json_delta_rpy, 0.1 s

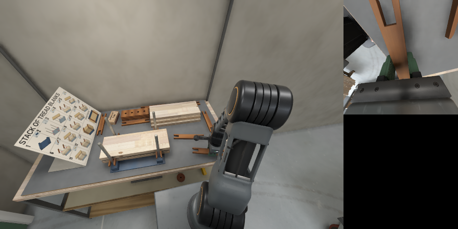R 328 -146 54, 0 0 -100, 96 -29 0, 31. Base. Head -12 46. Camera 19 150 727, 68 -14 -72, -20 -98 0

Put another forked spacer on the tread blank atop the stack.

{"arm": {"position": {"x": 5.6, "y": 12.0, "z": 19.1}, "rotation": {"roll": -0.4, "pitch": -0.4, "yaw": -4.6}, "grip": 0.01}}
